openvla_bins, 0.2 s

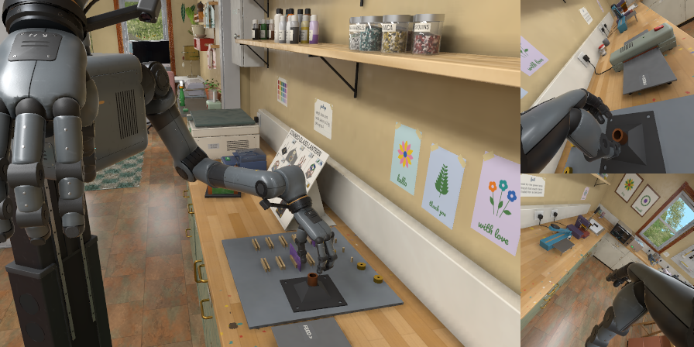R -160 16 357, -1 94 33, 19 32 -93, 96, tips 17 -13 122, 29 106 123, 6 107 125, -18 107 121. L 135 227 1069, 2 95 30, -67 -21 71, 44, tips 17 -16 124, 26 -77 125, 6 -77 125, -13 -40 66. Base. Camera 660, 0 -95 -32

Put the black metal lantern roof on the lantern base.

128 128 128 128 128 128 255 128 128 128 128 128 128 128 128 128 128 128 128 127 136 131 128 130 129 118 128 128 128 128 128 128 128 128 128 128 128 128 128 128 128
